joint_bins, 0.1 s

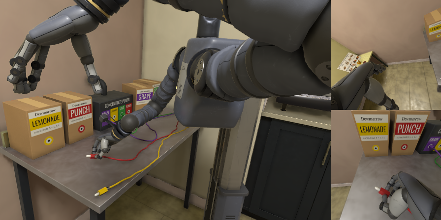R joints 23 29 -67 117 -10 -94 137, 444 -85 50, 39 39 -83, 54 -83 -13, 5, tips 18 32 107, 18 60 108, 7 44 65, -10 42 58, -22 41 53. L joints 9 102 25 133 96 -80 49, 386 315 441, 0 0 -100, -100 0 0, 96, tips 15 12 123, 21 -106 124, 4 -106 125, -13 -107 122, -28 -104 102. Torso joints 869. Base. Camera 237 682 523, -10 -95 -30, -99 8 8

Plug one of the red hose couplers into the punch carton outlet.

125 131 136 128 133 128 136 0 128 128 128 128 128 128 128 128 128 128 128 128 128 128 128 128 129 128 128 128 128 128 255 128 128 128 128 128 128 128 128 128 128 128 128 128 128 128 128 128 128 128
